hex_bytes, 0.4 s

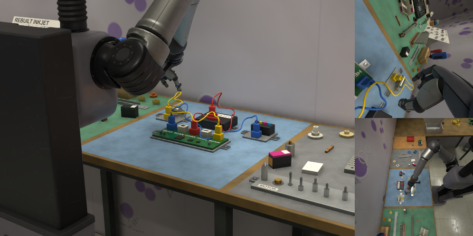R -30 469 1689, 33 90 29, -65 0 76, 31, tips 13 9 104, 12 70 105, 5 36 62, -9 34 56. Base. Camera 611, -1 32 95, 100 3 0

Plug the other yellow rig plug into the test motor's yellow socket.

84544565F95236397D9A7800800800800800800800800800800800800800800800
